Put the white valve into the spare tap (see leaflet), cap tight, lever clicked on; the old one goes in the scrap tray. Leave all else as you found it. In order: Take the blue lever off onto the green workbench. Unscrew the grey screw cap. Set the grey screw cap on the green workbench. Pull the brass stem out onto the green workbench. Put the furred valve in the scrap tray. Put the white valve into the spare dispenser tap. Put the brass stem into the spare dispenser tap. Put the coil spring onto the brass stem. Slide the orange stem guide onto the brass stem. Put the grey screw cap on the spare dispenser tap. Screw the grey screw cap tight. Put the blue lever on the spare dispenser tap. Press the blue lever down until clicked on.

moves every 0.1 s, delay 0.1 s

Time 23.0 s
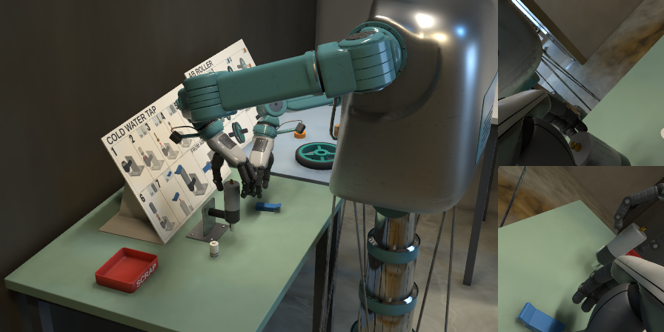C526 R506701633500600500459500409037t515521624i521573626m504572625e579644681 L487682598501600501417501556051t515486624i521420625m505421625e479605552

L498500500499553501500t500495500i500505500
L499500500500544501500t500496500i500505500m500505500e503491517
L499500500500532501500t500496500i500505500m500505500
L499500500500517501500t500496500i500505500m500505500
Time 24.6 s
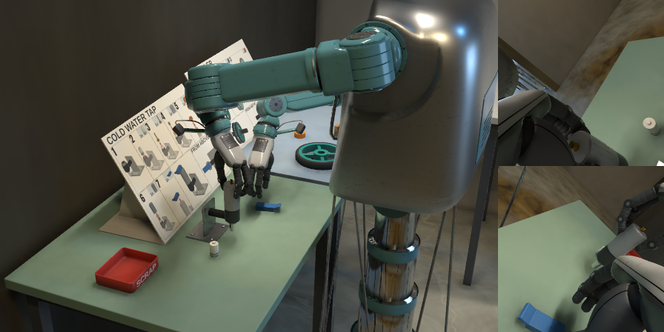C526 R506701633500600500459500409037t515521624i521573626m504572625e579644681 L487682597500600500425500566034t515478624i522430625m504430625e479604555

L501500501500446500500e495502458
L500500501501447500500
L500500501501447500500
L500500501501446499500t502492499e503497452
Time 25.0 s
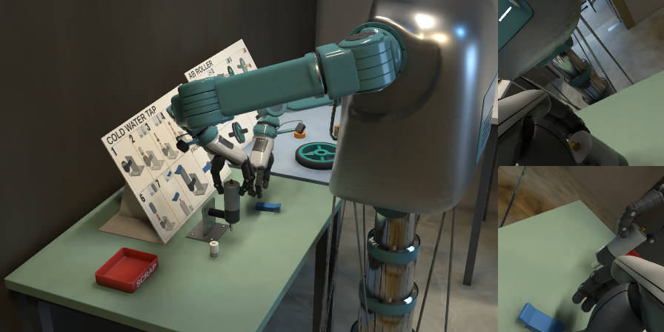C526 R506701633500600500459500409037t515521624i521573626m504572625e579644681 L487682597499600500400499493033t515478624i522430625m504430625e477605538

L500500501500447499500t502490498i499506498
L499500501500452500500
L499500501500456500500t501489498i499507499e503486472
L499500501501461500500i499507499e500480483
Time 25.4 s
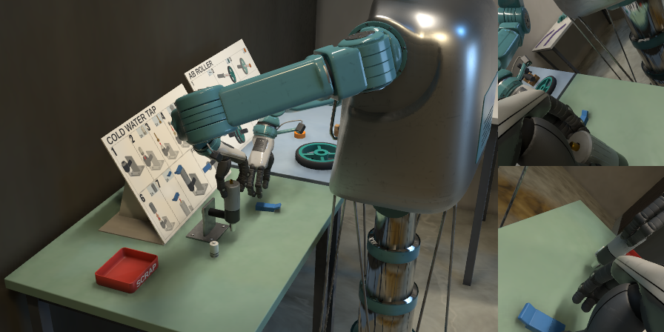C526 R506701633500600500459500409037t515521624i521573626m504572625e579644681 L487682598500600499433499426033t516478624i521430625m504430625e478603519

L499500501501468500500
L499500501501473500500e499487496
L500500501500475499500
L501500501500473499500
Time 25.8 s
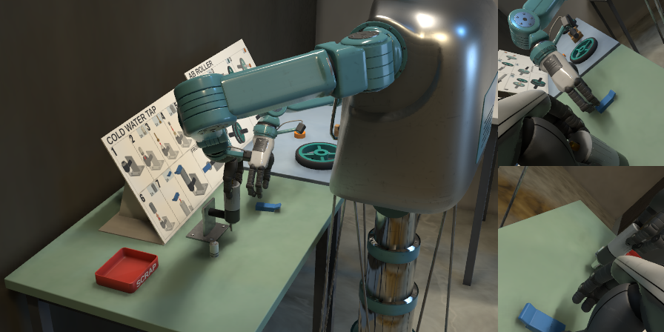C526 R506701633500600500459500409037t515521624i521573626m504572625e579644681 L487682598500600500480500402033t516478624i521430625m504430625e478596514

L500500501500467500500
L499500501500461500500
L499500501500456500500
L498500501500450501500e511535506
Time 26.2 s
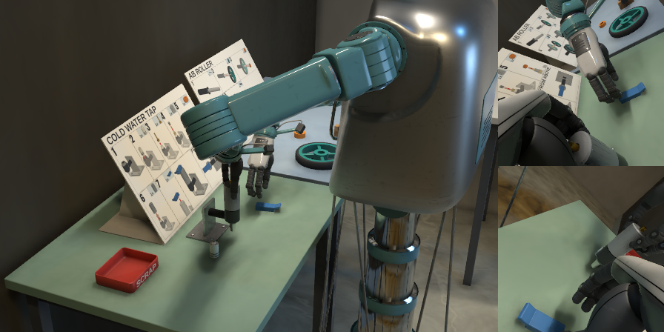C526 R506701633500600500459500409037t515521624i521573626m504572625e579644681 L487682598501600499530499405033t515478624i521430625m504430625e484610507

L498500500500446501500
L498500500500445501500
L498500500500445501500e507534539
L498500500499445501500
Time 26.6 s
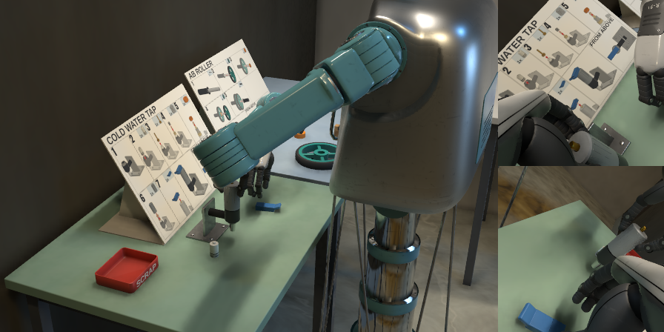C526 R506701633500600500459500409037t515521624i521573626m504572625e579644681 L487682598501600500583499444033t515478624i521430625m504430625e487621514

L499500500499451500500
L499500500499461500500e510520534
L499500499499474500500t502494499i500503499m500501500
L500500499498486500500t501500500i501500500m500501500
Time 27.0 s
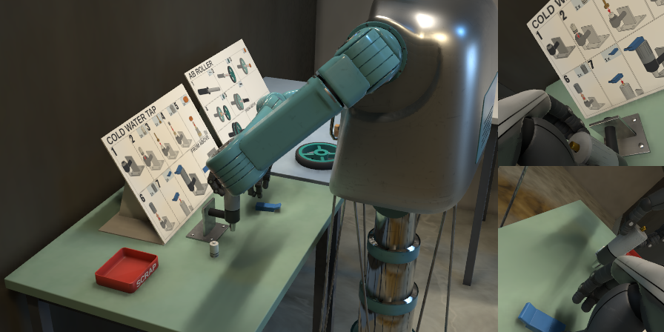C526 R506701633500600500459500409037t515521624i521573626m504572625e579644681 L486682598500600501599499516033t514479624i521431625m504431625e492634532

L500500500498494500500t501501500i500499500m500499500
Lt500501500i500498500m500498500
Lt501502500i499497500m500497500
Lt500502500i500497500m500497500
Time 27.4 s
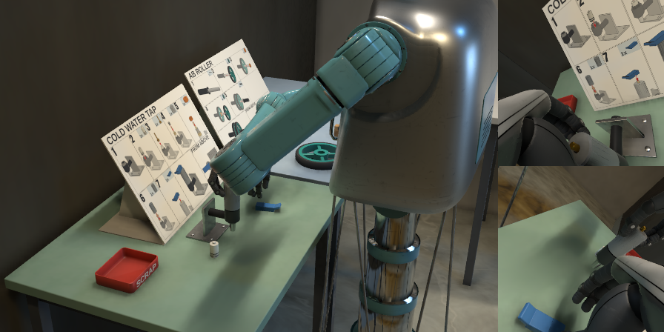C526 R506701633500600500459500409037t515521624i521573626m504572625e579644681 L486682598500600500597500524038t514481625i521429625m504429625e493635534

L500500500500500500500t501507500i500492500m500492500
Lt500505500
hold
L500500500500501500500
